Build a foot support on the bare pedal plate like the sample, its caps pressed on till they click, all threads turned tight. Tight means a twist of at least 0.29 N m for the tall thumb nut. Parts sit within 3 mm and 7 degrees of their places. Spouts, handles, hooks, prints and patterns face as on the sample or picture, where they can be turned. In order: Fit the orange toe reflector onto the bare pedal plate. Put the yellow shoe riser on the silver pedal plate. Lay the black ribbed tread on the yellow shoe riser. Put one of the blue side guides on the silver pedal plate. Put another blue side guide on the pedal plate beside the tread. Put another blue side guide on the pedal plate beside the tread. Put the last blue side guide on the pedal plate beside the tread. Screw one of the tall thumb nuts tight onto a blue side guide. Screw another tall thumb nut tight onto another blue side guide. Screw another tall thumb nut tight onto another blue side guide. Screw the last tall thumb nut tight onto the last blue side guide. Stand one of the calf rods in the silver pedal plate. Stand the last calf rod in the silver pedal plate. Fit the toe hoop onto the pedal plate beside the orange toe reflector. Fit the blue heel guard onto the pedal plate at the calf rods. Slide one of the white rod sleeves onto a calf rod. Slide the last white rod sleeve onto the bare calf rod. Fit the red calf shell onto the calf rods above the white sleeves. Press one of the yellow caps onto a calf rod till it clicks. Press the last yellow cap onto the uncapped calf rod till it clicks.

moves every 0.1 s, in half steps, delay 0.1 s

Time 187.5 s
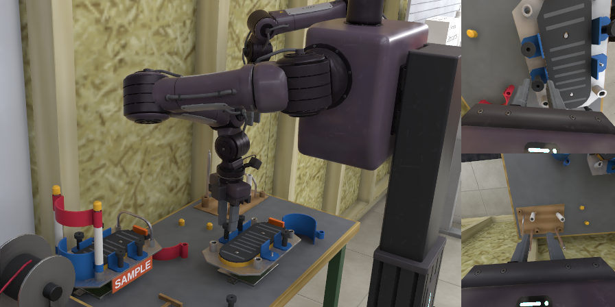C520 R523621657500600500445500416031e598533665 L505664570499600500570500429030e466567518

L504502498500384500500e496498486
L504500500500384500500e497498488
L504502500500382500500e496500486
L504500500500382500500
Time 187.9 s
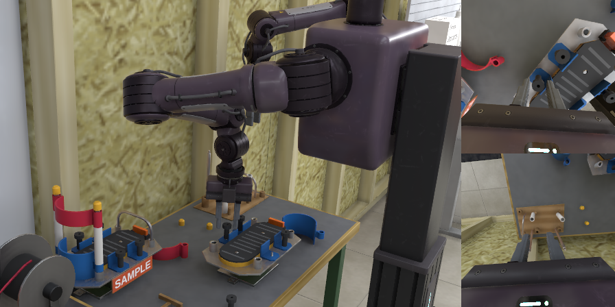C520 R523621657500600500445500416031e598533665 L505664570500600500600500509030e466567517

L504500500500392500470
L503502501500434500500
L503502501500476500500
hold
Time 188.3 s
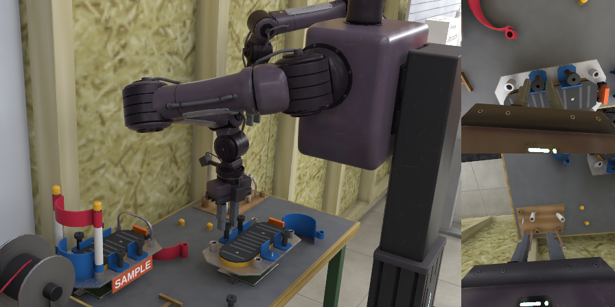C520 R523621657500600500445500416031e598533665 L505664570500600500575500566022e467570516

hold
hold
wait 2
L504500500498550501500e495482498
L504500500498600501500
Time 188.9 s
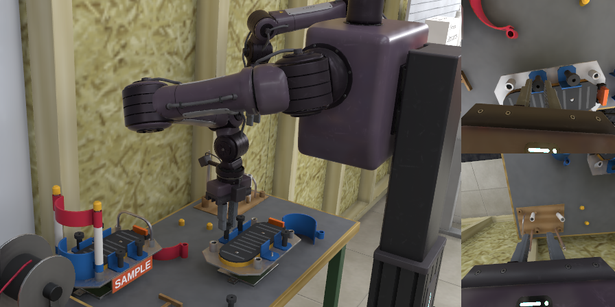C520 R523621657500600500445500416031e598533665 L505664570500600500578500563021e467571515

L504500500500616500500
L504500500500616500500e494468501
L504500500498616501500
L504500500498616501500
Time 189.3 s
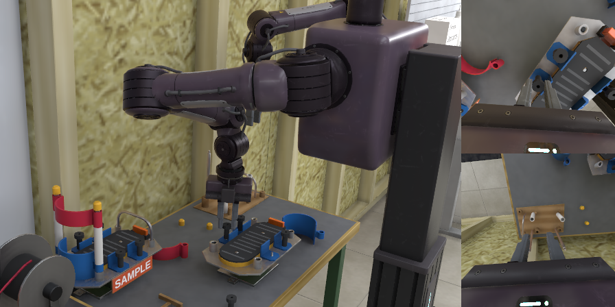C520 R523621657500600500445500416031e598533665 L505664570500600500598500481021e466565518

L504500500500616500500e496468502
L504500500500616500500
L504500500498616501500
L504500500498616501500
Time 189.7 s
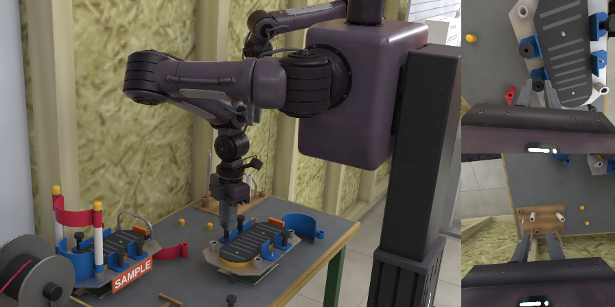C520 R523621657500600500445500416031e598533665 L505664570500600500547500412021e466558522

L504500500500616500500e501466508
L504500500498618501500
L504500500498618501500
L504500500500616500500e503482501
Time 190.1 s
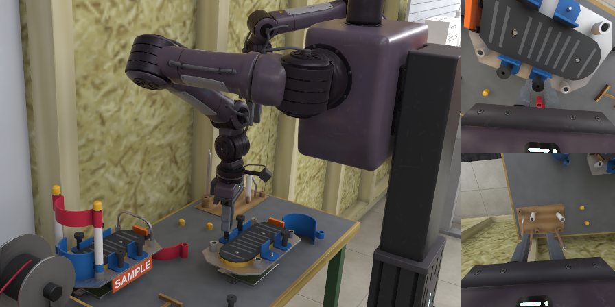C520 R523621657500600500445500416031e598533665 L505664570500600500461500408021e468551526

L504500500498616501500e498488494
L504500500498616501500e495504489
L504500500498616501500
L504500500498616501500e496500491
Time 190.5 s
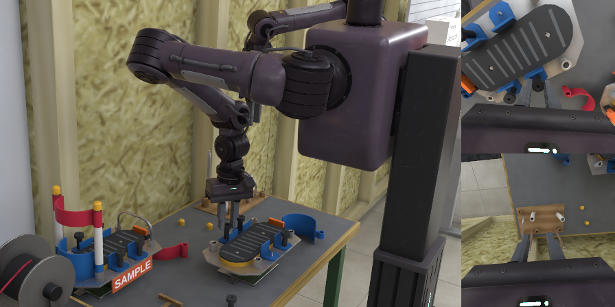C520 R523621657500600500445500416031e598534665 L505664570500600500404500471021e469548528

L504500500498616501500e496502491
L504500500500616500500e495502489
L504500500500618500500e495502489
L504500500498616501500e496504491
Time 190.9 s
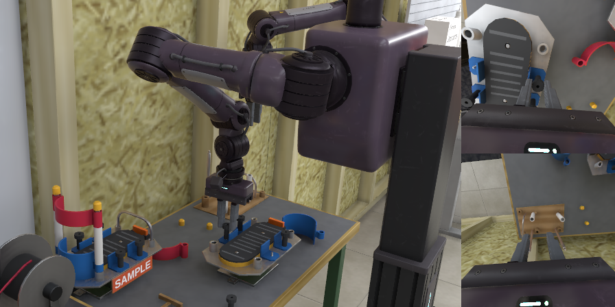C520 R523621657500600500445500416031e598534665 L505664570500600500417500556021e469548528

L504500500500616500500e494506487
L504500500500616500500e496498491
L505500502498616501500
L505500502498610501500
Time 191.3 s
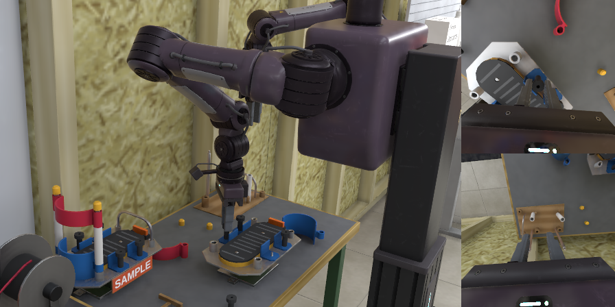C520 R523621657500600500445500416031e598533665 L505664570500600500491500600021e469547528

L504500500500568500500
L504500500500522500500
hold
L504500500500500500500
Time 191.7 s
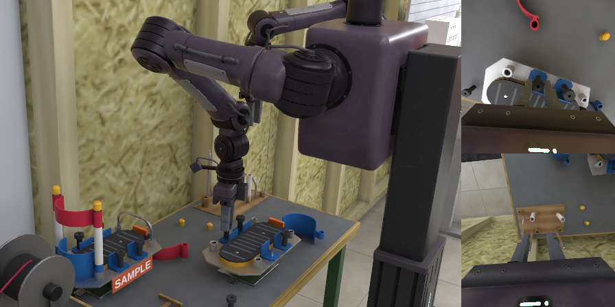C520 R523621657500600500445500416031e598533665 L505664570500600500532500595021e471543531

L504500500500500500510
L504500500500500500509
hold
hold
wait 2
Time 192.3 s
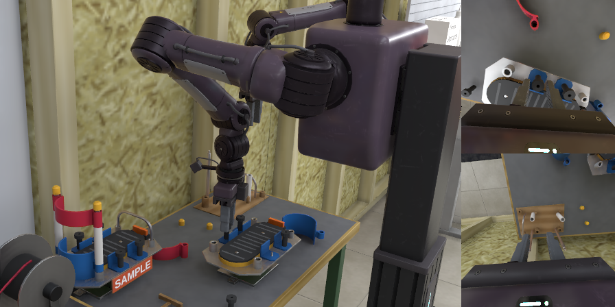C520 R523621657500600500445500416031e598533665 L505664570500600500532500595030e470543531

L503500501498492501500
L503502501498450501500
L504502500500406500500
L504502500501388502500
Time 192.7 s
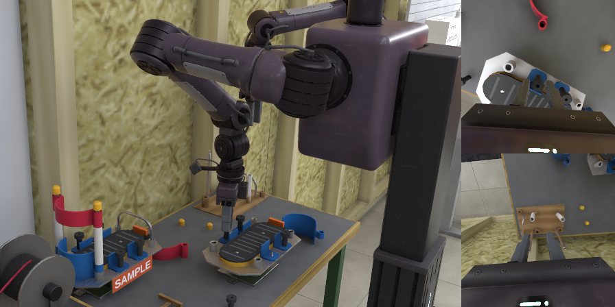C520 R523621657500600500445500416031e598533665 L505664570500600500506500600030e470545530

L503500501501384502500
L503500501500384500500
L503502501500384500500
L504502500501384502500
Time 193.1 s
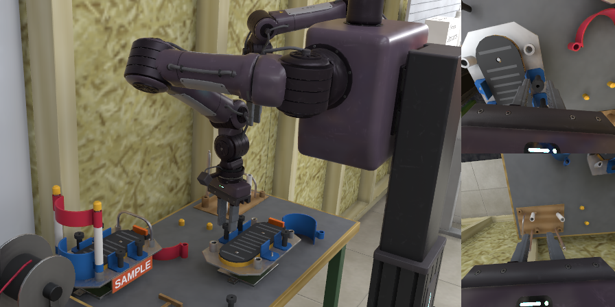C520 R523621657500600500445500416031e598533665 L505664570500600500427500569030e467553525

L504500500501382502500e493528475
L504500500500384500500
L504502500500384500500
L504502498501384502500
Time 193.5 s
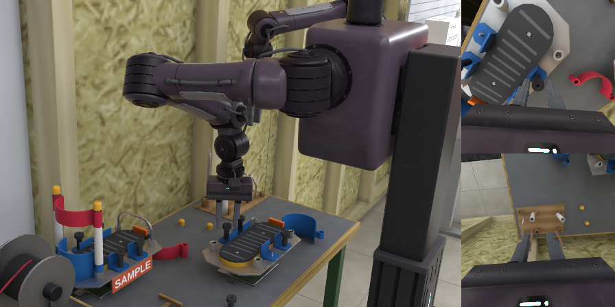C520 R523621657500600500445500416031e598533665 L505664570500600500401500487030e466559521

L504502500501384502500
L504500500500384500500e499526477
L503500501500382500500
L504502500500384500500e496500486
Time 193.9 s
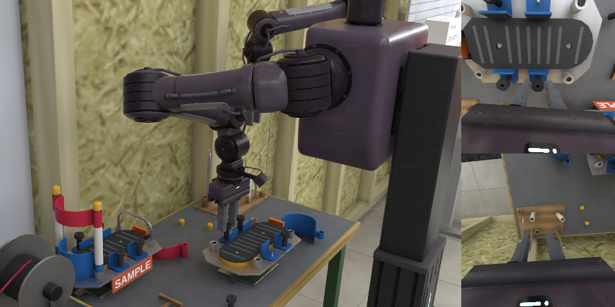C520 R523621657500600500445500416031e598533665 L505664570500600500447500415030e466566518

L504502500500384500500
L503500503501384502500e498500490
L504500500498382501500e496496491
L505500502500384500500e498500490
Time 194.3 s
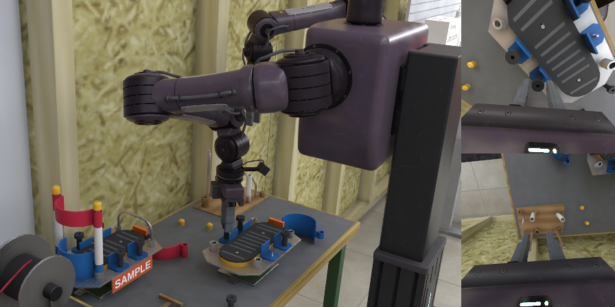C520 R523621657500600500445500416031e598533665 L505664570499600500533500405030e466567517

L504502500500384500500e497498488
L504502498500384500500
L503500501500384500500e497498488
L503500501500384500500
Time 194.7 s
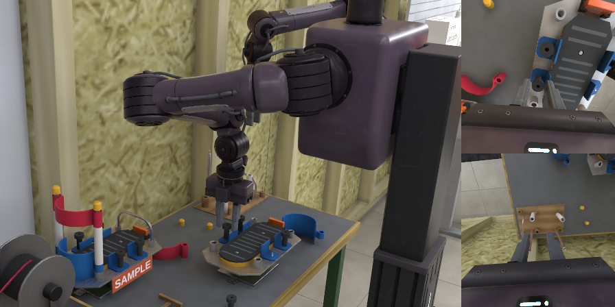C520 R523621657500600500445500416031e598533665 L505664570500600500594500465030e466568517

L503500503500384500500e497500488
L504502498500384500500e497498488
L504500500501390502470
L504500500500432500500
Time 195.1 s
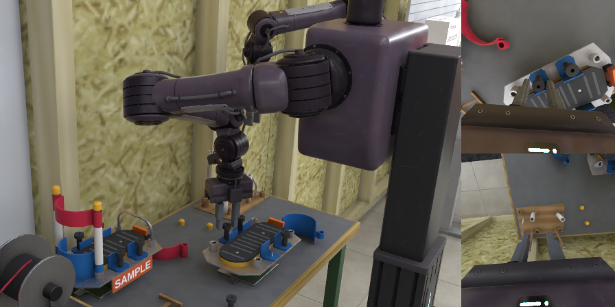C520 R523621657500600500445500416031e598533665 L505664570500600500587500550030e466567517

L504502500500476500500
hold
L504500500
hold
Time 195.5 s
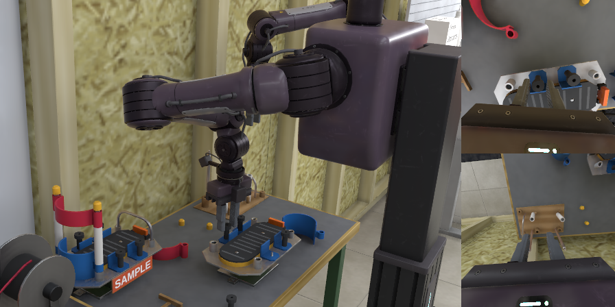C520 R523621657500600500445500416031e598533665 L505664570500600500575500566030e466569516

hold
hold
hold
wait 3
L504502500498548501500e497486499
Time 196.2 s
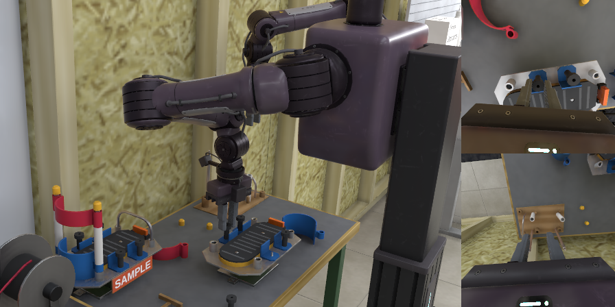C520 R523621657500600500445500416031e598533665 L505664570500600500575500566021e466569516

L504502500498598501500
L504502500498616501500e495470504
L504502500498616501500
L504502500498616501500
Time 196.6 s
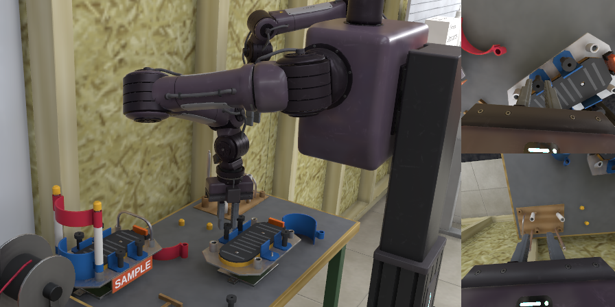C520 R523621657500600500445500416031e598533665 L505664570500600500599500514021e466565518

L504502500498616501500e499470507
L504502500498616501500
L504502500498616501500
L504502500498618501500e499466509
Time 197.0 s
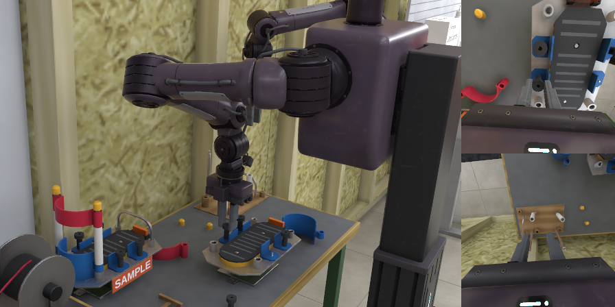C520 R523621657500600500445500416031e598533665 L505664570500600500574500432021e466559522

L504502500498618501500
L504502500499616503500
L504502500499616503500e504466509
L504502500499616503500e502472506
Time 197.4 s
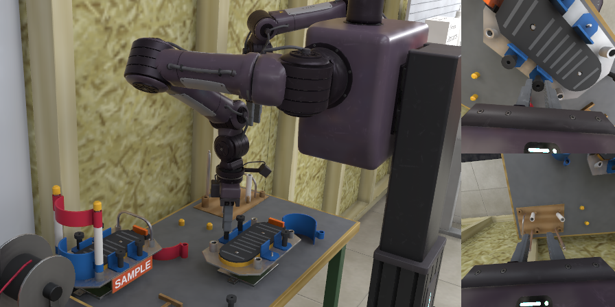C520 R523621657500600500445500416031e598533665 L505664570500600500494500400021e467552526

L504502500499616503500e498488496
L504502500501618502500e494504487
L504502500501618502500e495502489
L504502500500616500500e495504489
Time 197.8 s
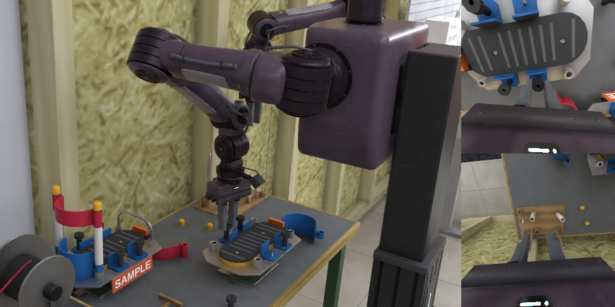C520 R523621657500600500445500416031e598533665 L505664570500600500413500451021e469548528

L504502500500616500500e495502489
L504502500500616500500e495502489
L504502500500616500500e494508487
L504502500500616500500e495504489
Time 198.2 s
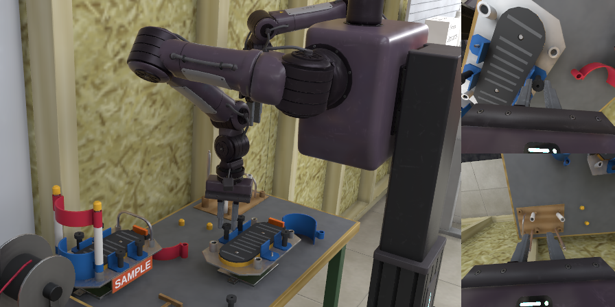C520 R523621657500600500445500416031e598533665 L505664570500600500403500526021e469548528

L504502500500618500500e494506487
L504502500500616500500e496498491
L504502500500616500500e495504489
L504502500500616500500
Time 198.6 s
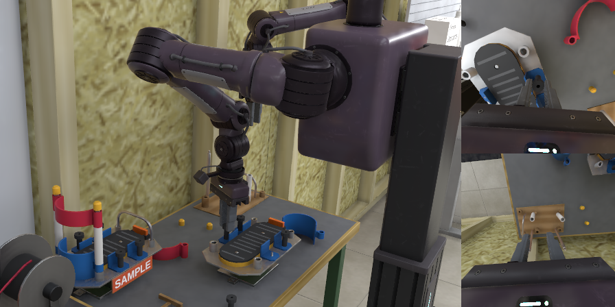C520 R523621657500600500445500416031e598533665 L505664570500600500459500591021e469548528

L504502500500608500500
L504502500500568500500
L504502500500524500500
hold
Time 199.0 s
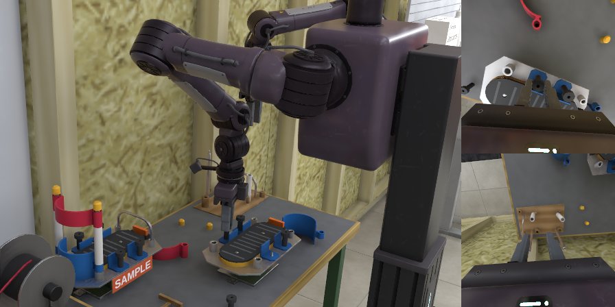C520 R523621657500600500445500416031e598533665 L505664570500600500531500595021e470544530

hold
L504502500500500500510
L504502500500500500509
hold
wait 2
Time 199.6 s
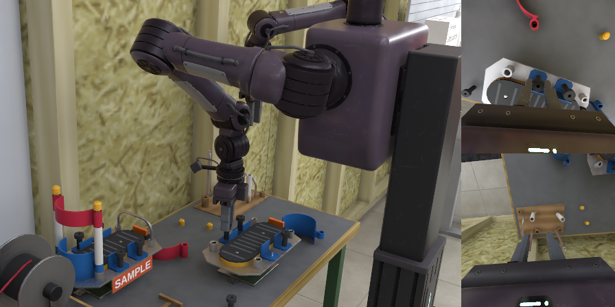C520 R523621657500600500445500416031e598533665 L505664570500600500532500595026e470544531

hold
L503500501500492500500
L503500501500450500500
L503500501500406500500
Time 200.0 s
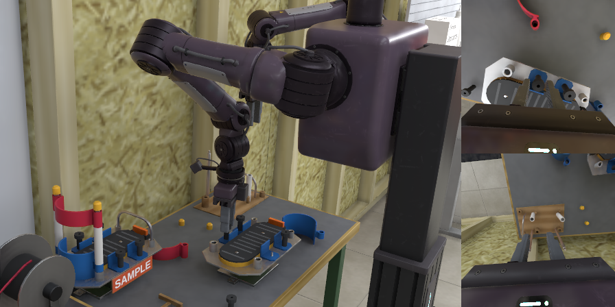C520 R523621657500600500445500416031e598533665 L505664570500600500530500595030e470545530

L503502501498388501500
L503502501498384501500
L503500501501384502500
L504500498501384502500
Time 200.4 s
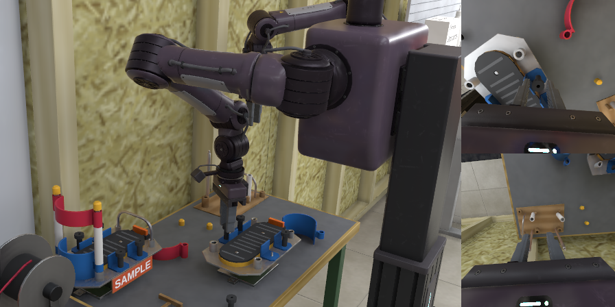C520 R523621657500600500445500416031e598533665 L505664570500600500453500589030e468552526

L506502498500384500500
L504502500500382500500
L503502501501384502500
L503502501501384502500
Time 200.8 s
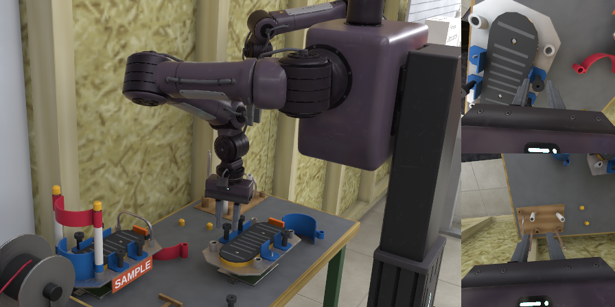C520 R523621657500600500445500416031e598533665 L505664570500600500400500509030e466561520

L504500500500384500500
L504500500500382500500e496520476
L503502501500384500500
L505502502498384501500e498512486
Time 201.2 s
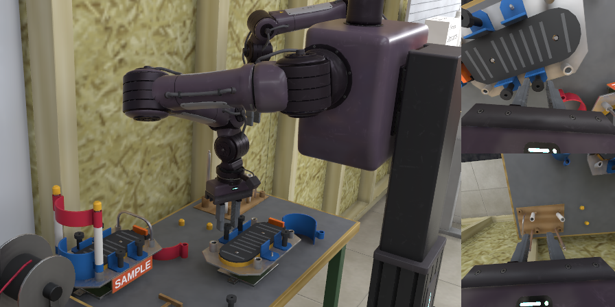C520 R523621657500600500445500416031e598533665 L505664570500600500423500437030e466566518

L504500500498384501500e498502490
L504500500501384502500e497500488
L504502500501384502500e498500490
L504500500500384500500e498506486
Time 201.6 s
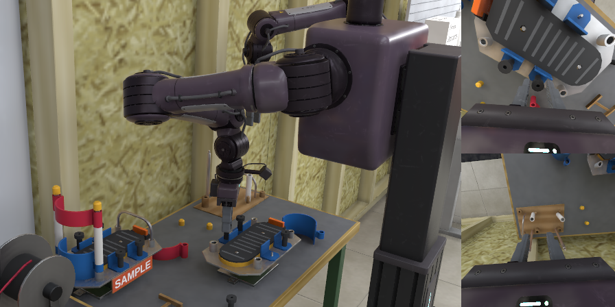C520 R523621657500600500445500416031e598533665 L505664570499600500500500400030e466567517

L504500500500382500500e498498490
L504502500500382500500
L503500503500384500500e498498490
L503502501500384500500e495492489
